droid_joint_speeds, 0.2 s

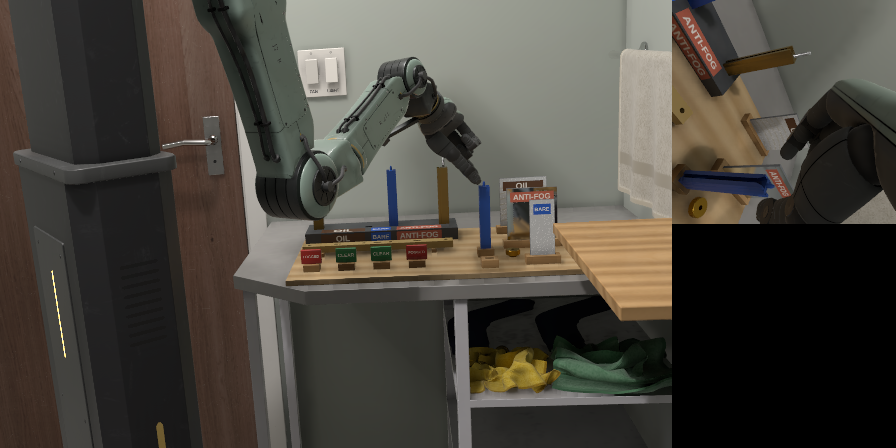R joints -21 11 107 -8 -67 -41, 659 177 179, 47 -37 -80, 65 76 3, 29, tips 19 23 149, 19 90 150, 8 52 90, -13 48 80. Torso joints 721. Base. Camera -390 -937 444, 53 82 -23, 83 -56 -7

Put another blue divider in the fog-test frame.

[0.00, 0.01, -0.02, 0.00, -0.01, -0.01, 0.75, 0.000, 0.000, 0.000, 0.000, 0.000, 0.000, 0.000, 0.000, 0.000, 0.000, 0.000, 0.000, 0.000, 0.000, 0.000, 0.00]
